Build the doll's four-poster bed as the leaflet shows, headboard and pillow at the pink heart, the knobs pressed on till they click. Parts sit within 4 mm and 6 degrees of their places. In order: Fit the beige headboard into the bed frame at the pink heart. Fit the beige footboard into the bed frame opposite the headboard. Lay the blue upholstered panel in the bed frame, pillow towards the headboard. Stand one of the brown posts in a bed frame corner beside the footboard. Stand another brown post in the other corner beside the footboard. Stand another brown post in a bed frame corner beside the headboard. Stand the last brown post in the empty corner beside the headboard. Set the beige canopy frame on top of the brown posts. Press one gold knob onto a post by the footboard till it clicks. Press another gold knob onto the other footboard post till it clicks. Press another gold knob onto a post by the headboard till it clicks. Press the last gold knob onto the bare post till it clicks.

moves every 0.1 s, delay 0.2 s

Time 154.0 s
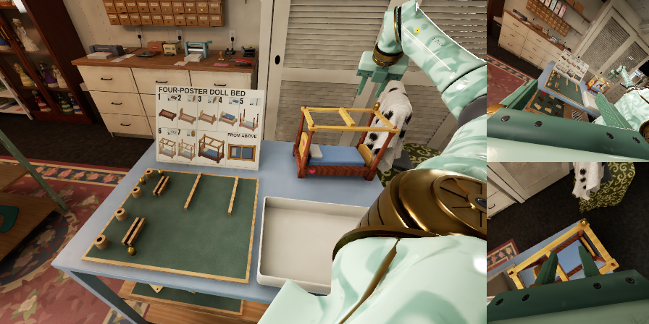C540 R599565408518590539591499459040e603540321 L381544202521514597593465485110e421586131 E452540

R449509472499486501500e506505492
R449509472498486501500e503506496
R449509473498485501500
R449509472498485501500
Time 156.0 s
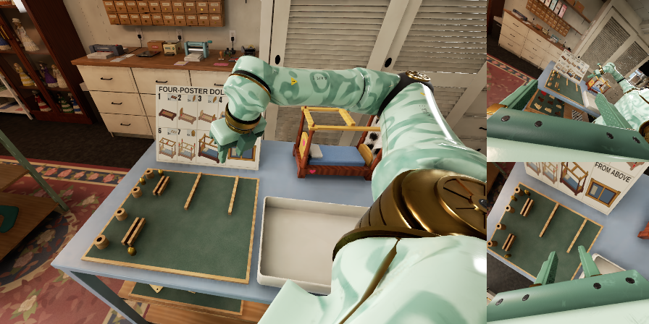C540 R491583349479593530582500558040e576539342 L381544202521514597593465485110e421586130 E452540

R451508471499485500500
R451509471499485500500
R451508472499486500500
R451509472499486500500
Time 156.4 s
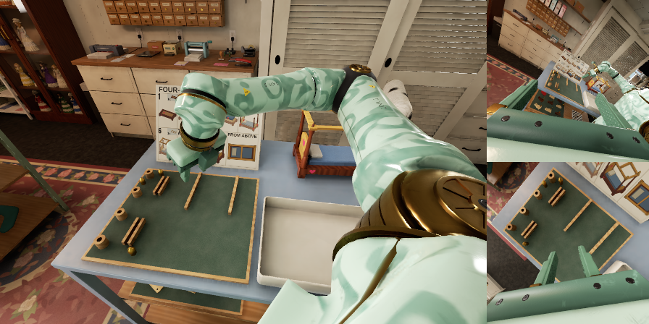C540 R469587337474593525568499574040e554539348 L381544202521514597593465485110e421586131 E452540

R452512471499486500500
R454518472500486501500
R456525475500487501500
R461532478499489500500
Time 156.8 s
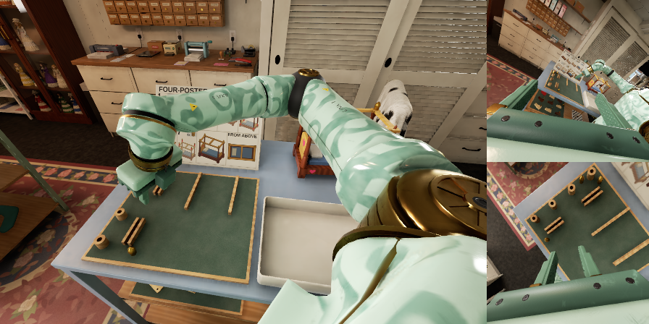C540 R448591325470594518551500586040e531540349 L381544202521514597593465485110e421586131 E452540

R467539481499492500500
R475544485500494501500
R484547490500496501500
R491542494500498501500
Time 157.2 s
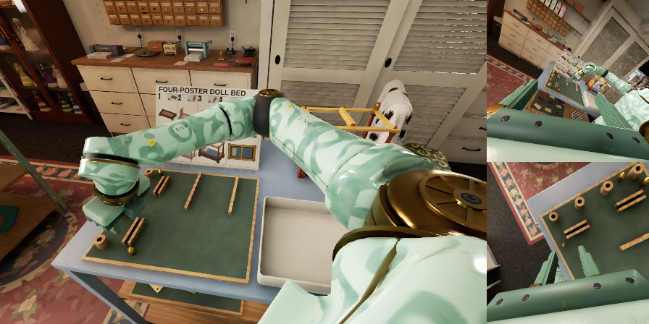C540 R432606316469594512538500593040e514548344 L381544202521514597593465485110e421586131 E452540

R497531498
R500518500
R500507500
hold
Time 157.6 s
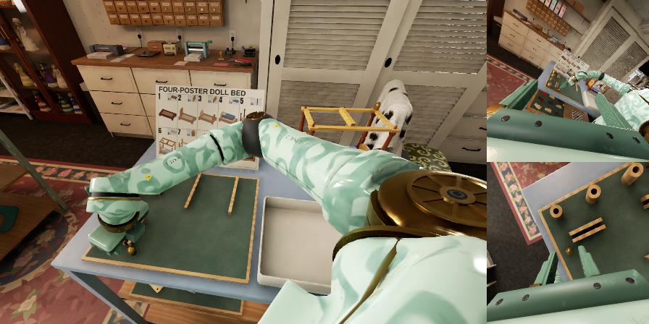C540 R429621314468594512535500593040e510559340 L381544202521514597593465485110e421586131 E452540

hold
R501500500
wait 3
R501506500
R501513500501500500500
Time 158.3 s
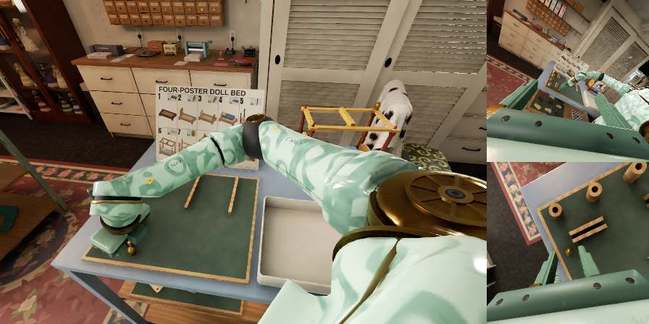C540 R429623314468594512535501594040e510560340 L381544202521514597593465485110e421586131 E452540

R500517499
R500517499
R501514500
R501511500
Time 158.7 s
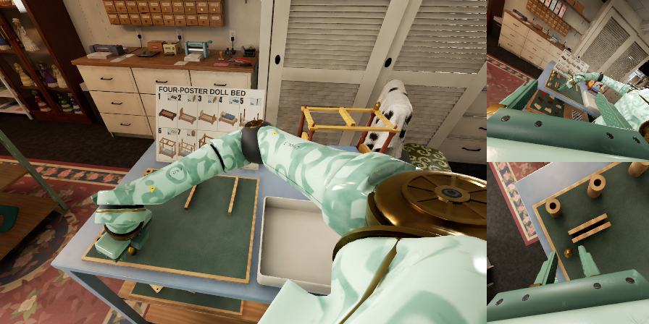C540 R429629314468594512535500593040e510563339 L381544202521514597593465485110e421586131 E452540

hold
R500501500
hold
hold
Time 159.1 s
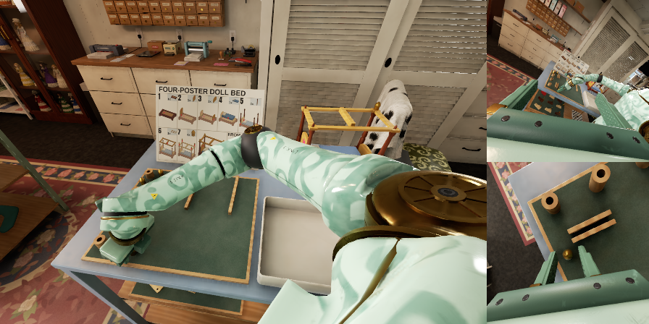C540 R429633314468594512535500594040e510565338 L381544202521514597593465485110e421586131 E452540

R501500500500500500460
hold
hold
hold
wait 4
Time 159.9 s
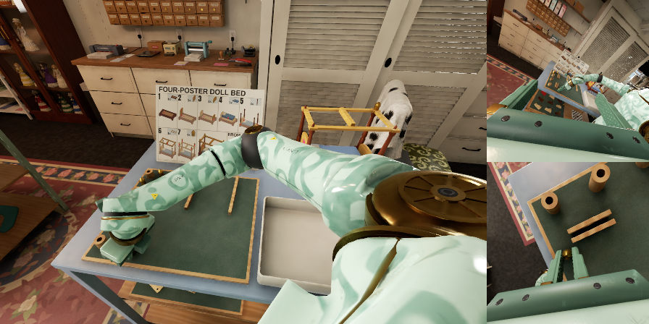C540 R429633314468594513535500594017e510566338 L381544202521514597593465485110e421586131 E452540

R500495500
R500486500
R503477502
R508471504
R519471511e518479513
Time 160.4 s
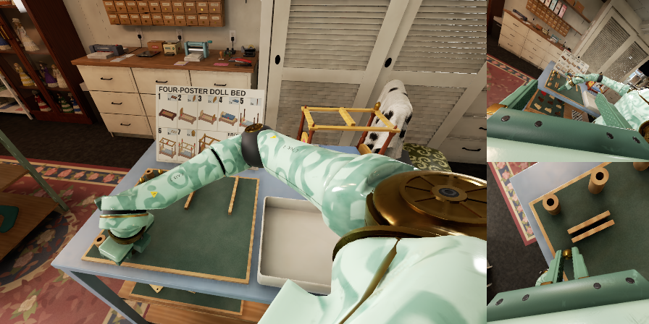C540 R429631314468594513535500594017e510564339 L381544202521514597593465485110e421586131 E452540

R533474520500502500500e533479517
R543479525500504500500
R547482528500507499500
R547484529500510499500
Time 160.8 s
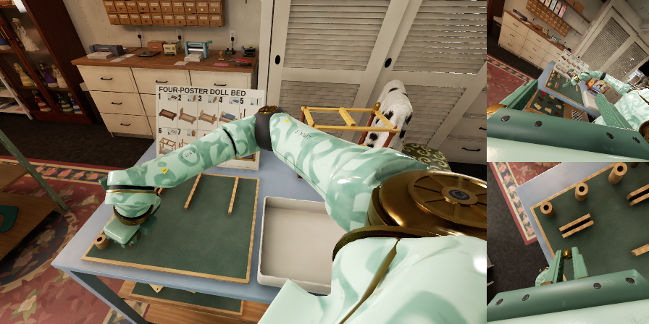C540 R437618319467594513536500593017e519556344 L381544202521514597593465485110e421586131 E452540

R548485529500514499500
R548485528499516499500
R549485528499517499500
R549485527500517499500
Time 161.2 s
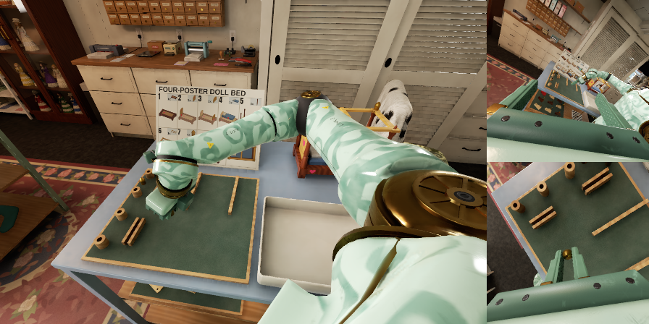C540 R457611331470594518549500587017e540551349 L381544202521514597593465485110e421586131 E452540

R549485527500517500500
R550485527500517500500
R551485527500517499500
R550485526500517499500
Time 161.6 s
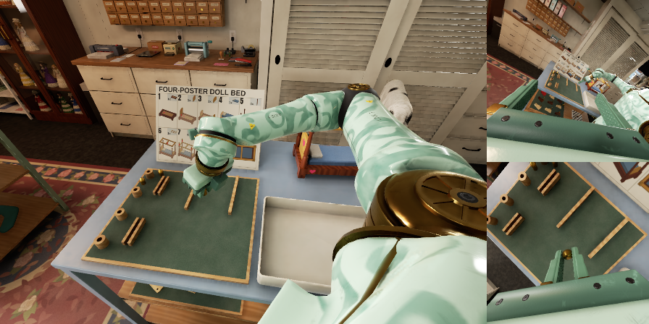C540 R478604342475594524569500572017e562547347 L381544202521514597593465485110e421586131 E452540

R551485525500517499500
R551485524500517499500
R552485523500517499500
R552484523500517499500
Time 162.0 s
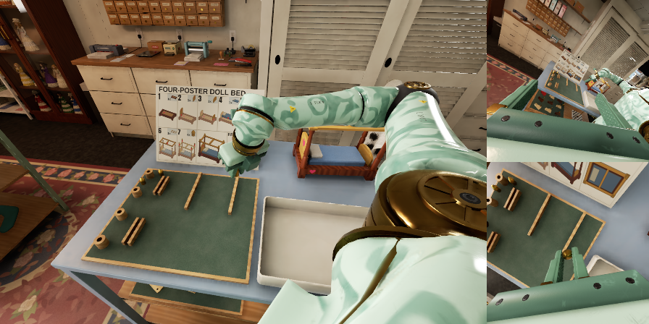C540 R500598353482594530585500553017e582543339 L381544202521514597593465485110e421586131 E452540

R553484522500518499500
R552484521500517500500e528500473
R553485520500517500500e526502472
R554485519500517499500e522501474
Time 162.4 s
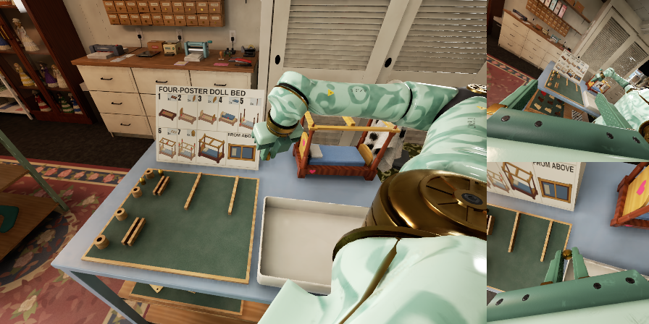C540 R522591363490594533596500530017e597541327 L381544202521514597593465485110e421586131 E452540

R554485518500517499500
R554484517500517499500
R554485515500517499500
R555484513500518499500
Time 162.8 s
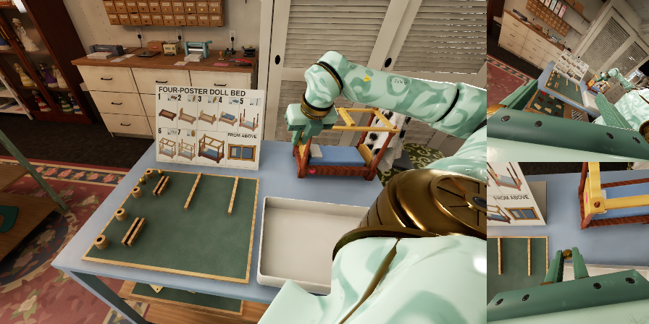C540 R544584371498594534600500505017e607541315 L381544202521514597593465485110e421586131 E452540

R555484512501518499500e510498482
R556485512501517499500e508498484
R556485511500517499500e506496487
R556485510500517499500e504495491
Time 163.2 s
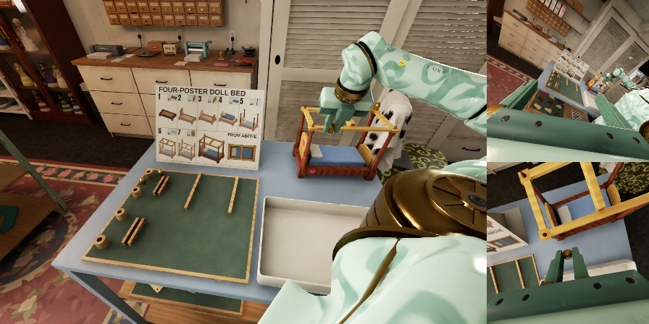C540 R568578377508594534598500479017e612540307 L381544202521514597593465485110e421586131 E452540

R555484510500516499500
R555485510500514499500
R555488510500512500500
R553496510501508500500
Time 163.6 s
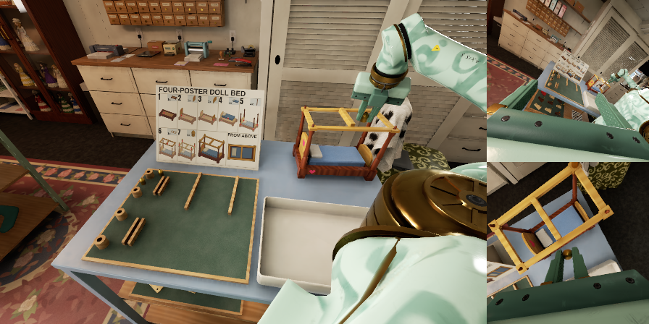C540 R589572381515594531591499459017e614538302 L381544202521514597593465485110e421586131 E452540

R548508509501505499500
R536516507e501509499
R519519504e501511499
R507515502e501508498
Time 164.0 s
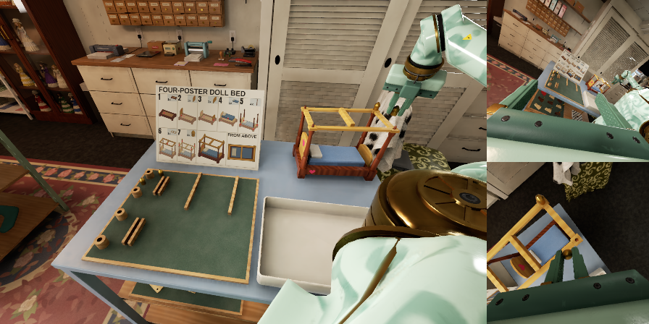C540 R614570385519594528584500445017e615536301 L381545202521514597593465485110e421586131 E452540

R501507500
R500501500
hold
hold
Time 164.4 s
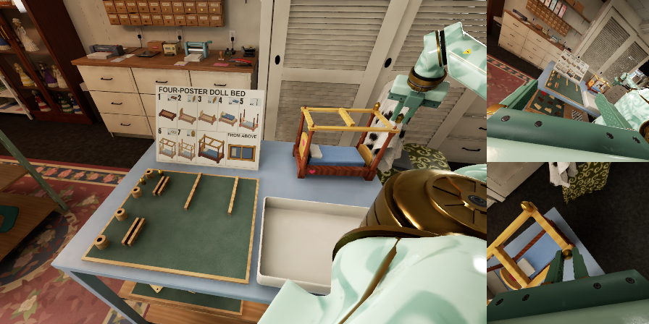C540 R619576386520594529583499445017e615540300 L381545202521514597593465485110e421586131 E452540

hold
R500501499
R500502499502500501500
R501503499503500501500
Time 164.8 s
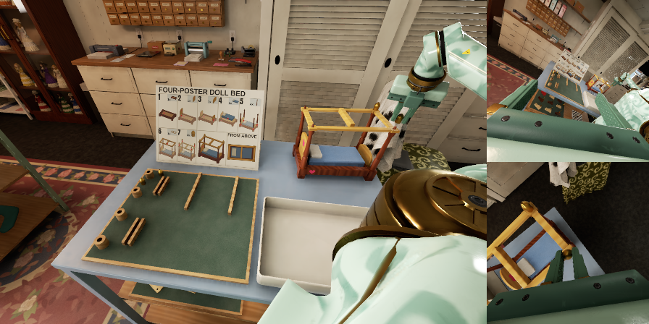C540 R619576386520594529583499445017e615540300 L381545202521514597593465485110e421586131 E452540

R501505499
R500505500
R500505500
R500505500
